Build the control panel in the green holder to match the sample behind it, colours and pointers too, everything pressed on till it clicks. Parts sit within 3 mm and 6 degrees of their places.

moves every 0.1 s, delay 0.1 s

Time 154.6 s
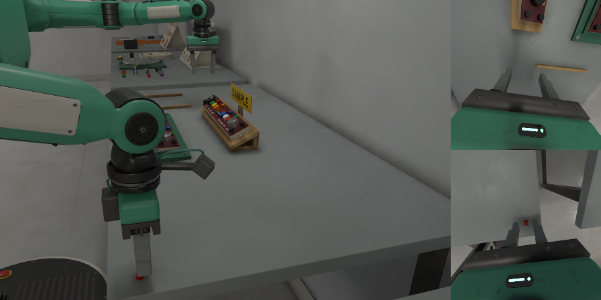C522 R473591358500600500529500404030e395507315 L480565590500600500403500478059e391514618

R498510500
R499507500500500500496
R499504500
R499501501
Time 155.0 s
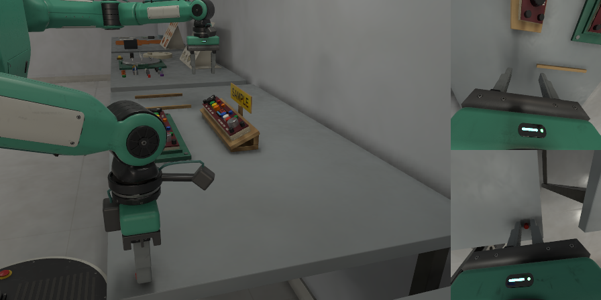C522 R473595358500600500529500404020e397507316 L480565590500600500403500478059e391514618

hold
R499499501500500499480
R499499500
hold
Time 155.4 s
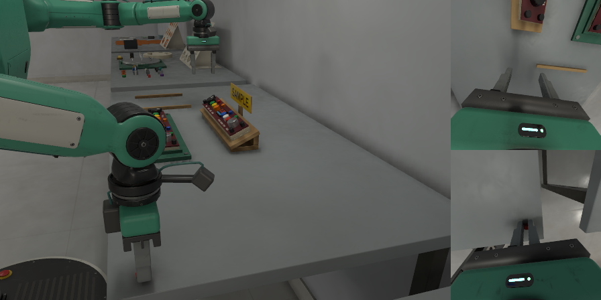C522 R473596359500600500529500404011e397508316 L480565590500600500403500478059e391514618

hold
R499497501
R499487501
R499475504
R498467516
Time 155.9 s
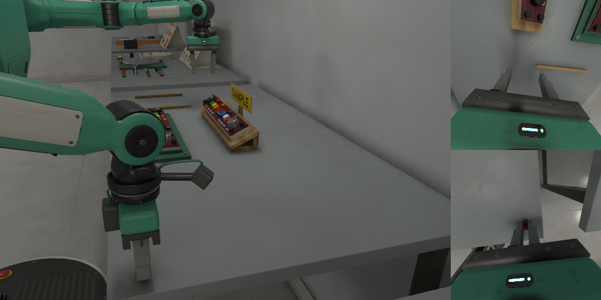C522 R473594359500600500529500404011e396507315 L480565590500600500403500478059e391514618

R496465530
R494475544
R494488552
R494497555
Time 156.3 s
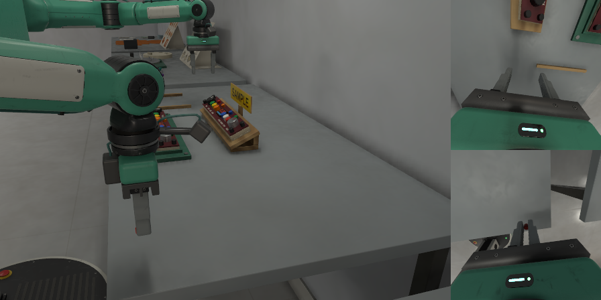C522 R471581370501600500529499404011e397507316 L480565590500600500403500478059e391514618

R493499556
R493499556e541508514
R493499556e545507518
R493499557e547507522
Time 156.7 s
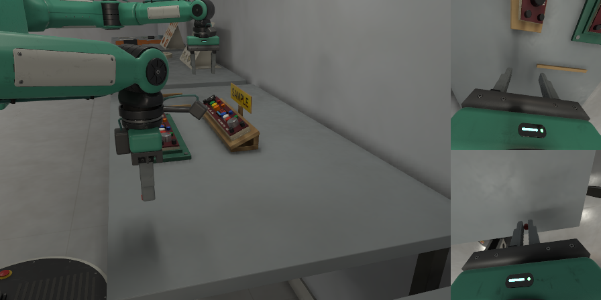C522 R469581393500600499529499404011e412511321 L480565590500600500403500478059e391514618

R493499555e547509526
R493499555e547510529
R493499556e548511534
R493499555501501500500e546510538
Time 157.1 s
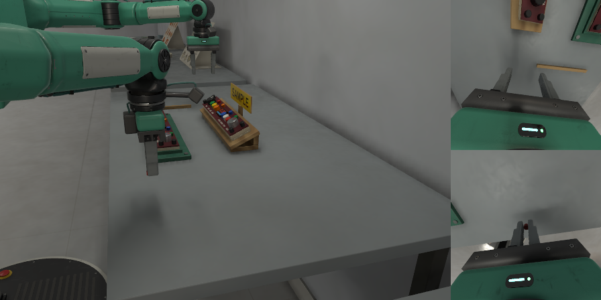C522 R466581417500600499529499404011e432515331 L480565590500600500403500478059e391514618

R493499556e545508541
R494499555e543508546
R494499556e541508549
R493499555
